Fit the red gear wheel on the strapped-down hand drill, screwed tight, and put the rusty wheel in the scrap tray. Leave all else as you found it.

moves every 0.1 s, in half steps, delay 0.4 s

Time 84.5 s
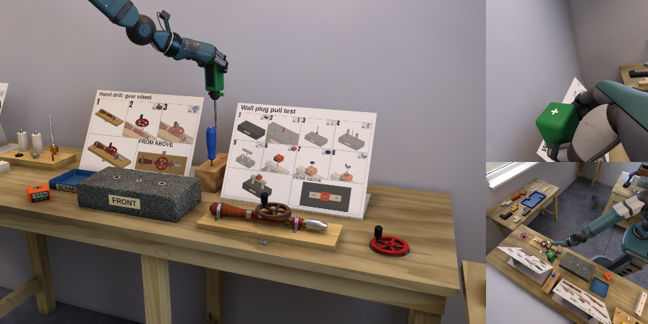C517 R480535593535557575591500458036t515521624i521572625m504572625e370454538

R559528410499514498500
R559528410499514498500
R560528412499514498500
R557530411499514498500
R552534409500514500500
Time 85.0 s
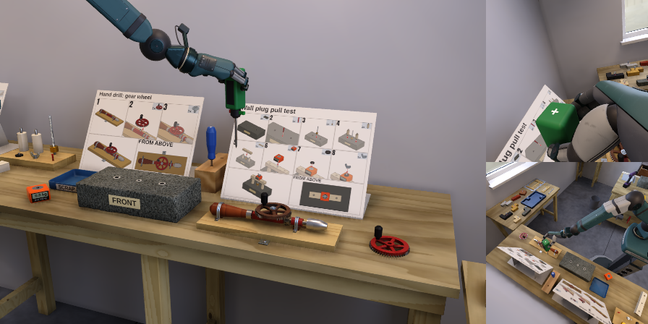C517 R495543569545557569584500445036t515521624i521572625m504572625e378461530

R547538413500514500500
R538542418499512498500
R527540428499510498500
R517530447500508500500
R509518467
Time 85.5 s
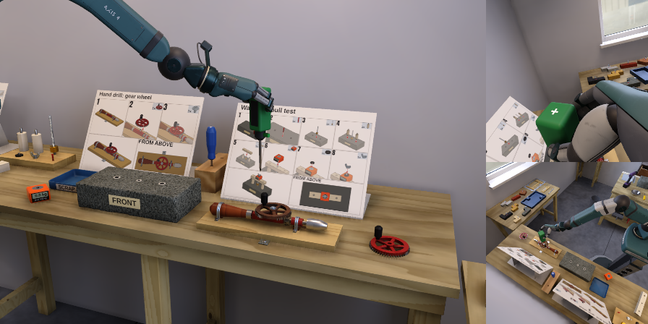C517 R511553545554557562576499435036t515521624i521572625m504572625e387473522

R503506484
hold
hold
hold
hold
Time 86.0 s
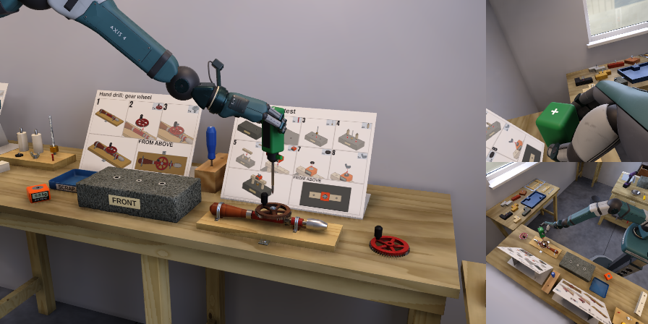C517 R517561531558557558571499430036t515521624i521572625m504572625e392484516

R502512499503502501500
R504528499
R506534498503502501500
R504528499503502501500
R501514497t506533489
R499502498
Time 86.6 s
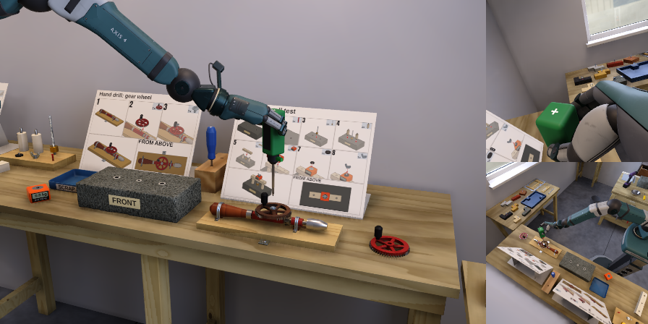C517 R517563531558557558571500429036t515521624i521572625m504572625e393485516

hold
hold
R499504496
R500508494
R501510496
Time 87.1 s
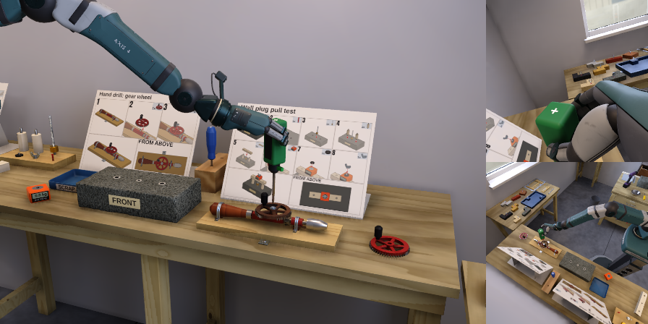C517 R518568531558556558570501429036t516521624i521572625m504572625e394490516

R499508498
hold
R497502499501500502500
Rt503533489
hold
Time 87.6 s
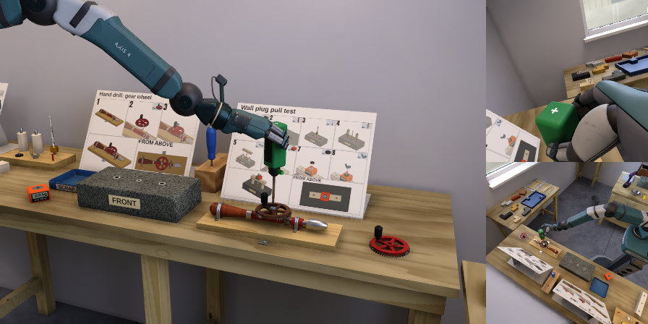C517 R518570530559556558570501429036t516521624i521572625m504572625e394492516

hold
R501506502
R501510502
R498512501
R498514501
R500514500501500502500
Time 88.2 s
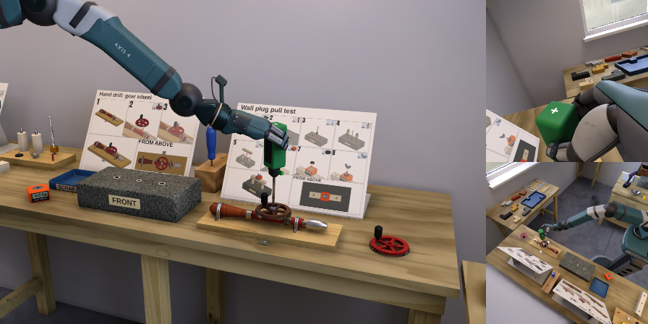C517 R518571530558557558570501429036t516521624i521572625m504572625e395492516

hold
R499512503t500533489
hold
hold
hold
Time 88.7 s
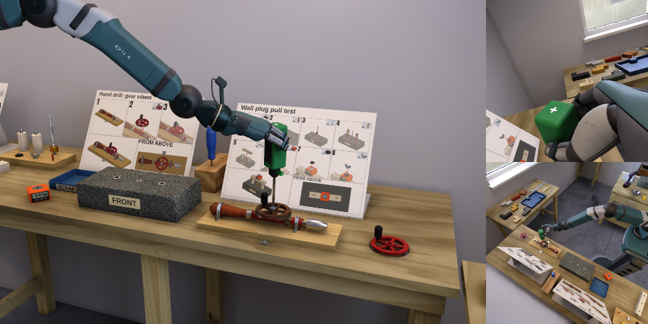C517 R518571530559556558570501428036t518520624i521572625m505571625e395493516

R497510510t497534489
R497510510
R499510509
hold
hold
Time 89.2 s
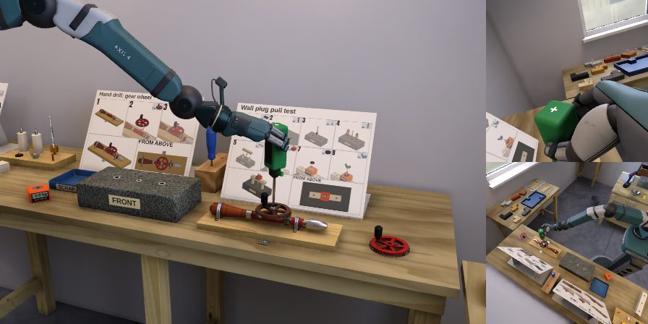C517 R519571529559556558570501428036t518520624i521572625m505571625e395493515

hold
hold
hold
R499512503
hold
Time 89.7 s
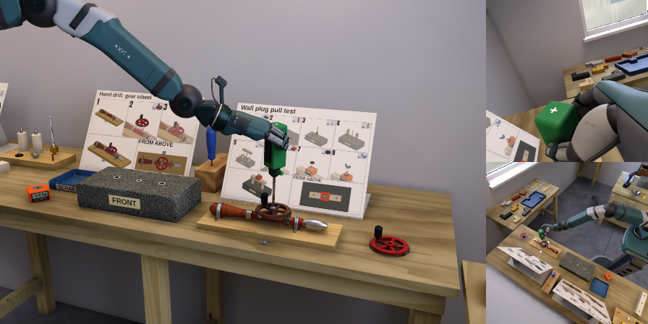C517 R518571530559556558570501428036t517520624i521572625m505571625e395493516

R499512503
hold
hold
R498512501t498533489i500479494
hold
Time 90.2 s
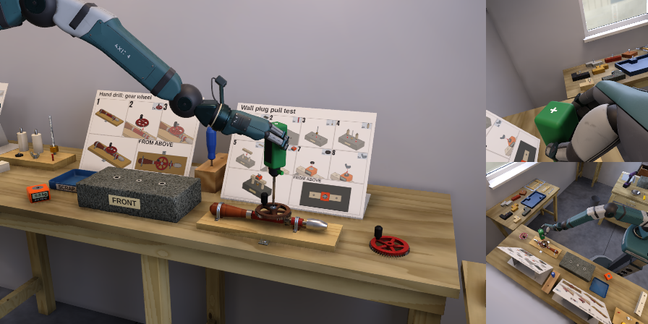C517 R518571530559556558570501428036t517520624i521572625m505571625e395493516

R501510502
hold
hold
R497512499
hold
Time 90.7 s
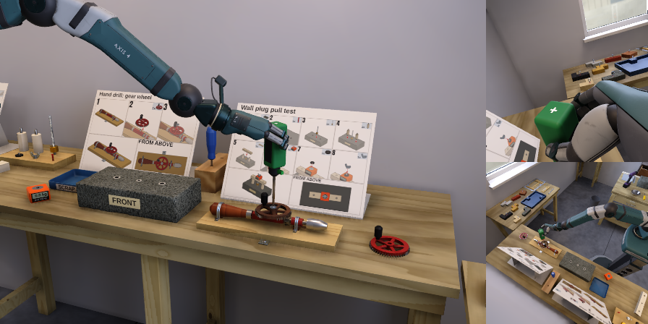C517 R518570530559556558570501428036t517520624i522572625m505571625e395492516

hold
R500512500
hold
hold
R500512500
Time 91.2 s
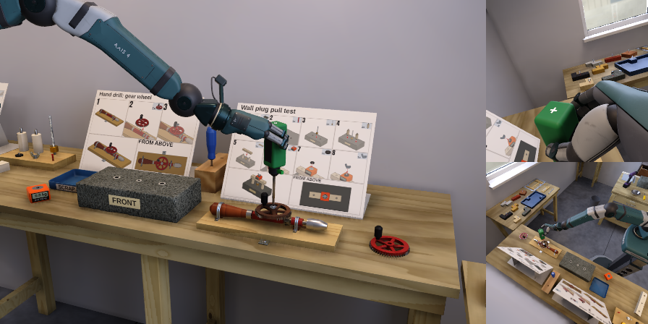C517 R518570530559556558570501428036t517520624i522572625m505571625e395492516

R500510500
hold
R501510502
hold
hold
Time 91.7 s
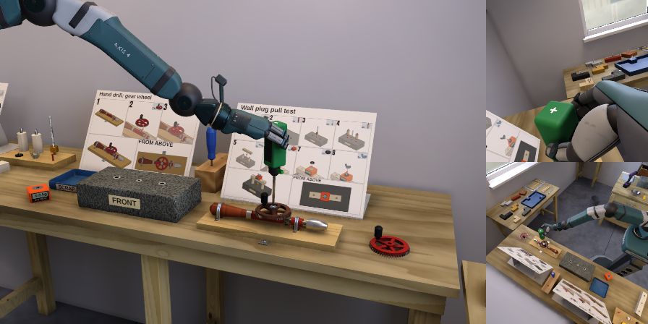C517 R518570530559556558570501428036t517520624i522572625m505571625e395492516

hold
hold
hold
hold
R498510501
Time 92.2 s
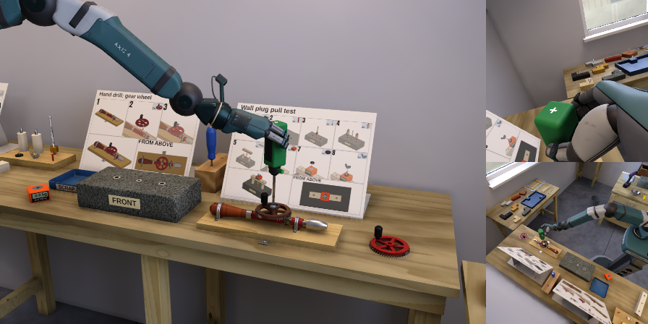C517 R518570530559556558570501428036t517520624i522572625m505571625e395492516

hold
hold
hold
hold
hold
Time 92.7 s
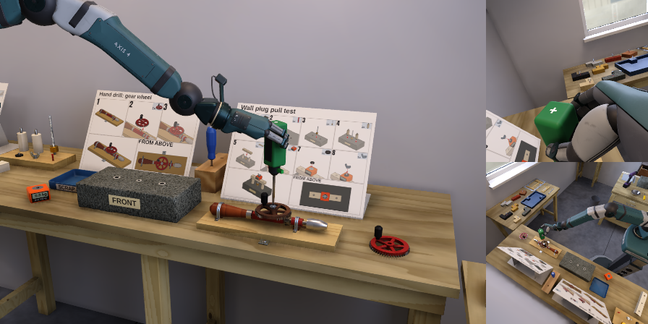C517 R518570530559556558570501428036t516520624i522572625m505571625e394492516

R500508500
hold
hold
hold
hold
